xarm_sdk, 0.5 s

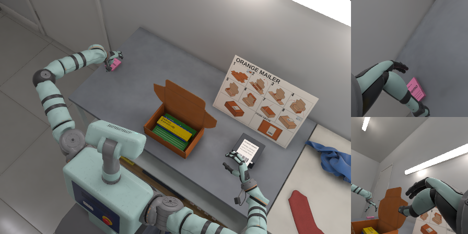R 425 -302 1024, 10 96 -26, 60 15 79, 30, tips 13 18 105, 18 61 105, 4 61 105. L 606 474 898, 0 12 -99, -100 4 1, 81, tips 13 16 100, 18 -94 101, 4 -95 102. Base. Camera -121 -403 2300, 40 27 -87, 57 -82 1
right.set_servo_cartesian([424.9, -301.9, 1024.0, 108.2, -34.0, 163.9])
right.set_gripper_position(318)
right.move_thumb(12.9, 17.9, 104.8)
right.move_index(17.6, 60.5, 105.3)
right.move_middle(3.6, 60.8, 104.9)
left.set_servo_cartesian([606.0, 474.5, 898.2, 179.6, 6.6, -92.1])
left.set_gripper_position(850)
left.move_thumb(13.1, 15.7, 100.3)
left.move_index(17.8, -93.9, 101.2)
left.move_middle(3.6, -94.8, 102.2)
base.move(0.0, 0.0, 0.0)

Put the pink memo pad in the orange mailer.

right.set_servo_cartesian([425.2, -301.5, 1024.0, 108.1, -34.0, 164.0])
right.set_gripper_position(315)
right.move_thumb(13.0, 18.0, 104.8)
right.move_index(17.5, 60.1, 105.4)
right.move_middle(3.6, 60.4, 105.4)
left.set_servo_cartesian([635.1, 528.5, 890.4, 179.9, 7.6, -92.6])
left.move_thumb(13.2, 15.0, 100.2)
left.move_middle(3.7, -94.8, 102.1)
